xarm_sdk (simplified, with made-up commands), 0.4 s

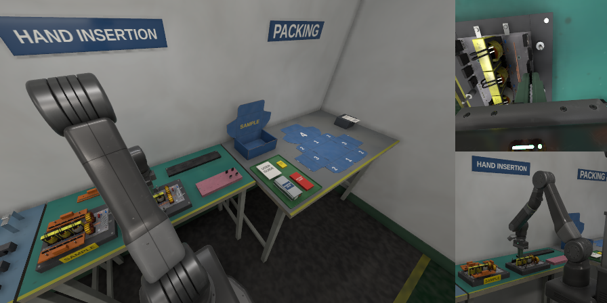R 524 14 60, 0 0 -100, 100 -1 0, 4. Base. Camera -95 -45 701, 67 -41 -62, -52 -85 0
arm.set_servo_cartesian([523.6, 13.8, 59.7, -180.0, 0.1, 89.5])
arm.set_gripper_position(29)
base.move(0.0, 0.0, 0.0)

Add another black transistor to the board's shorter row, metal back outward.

arm.set_servo_cartesian([523.8, 13.1, 60.6, -179.9, 0.1, 89.5])
arm.set_gripper_position(145)
base.move(-0.2, -0.2, 0.0)
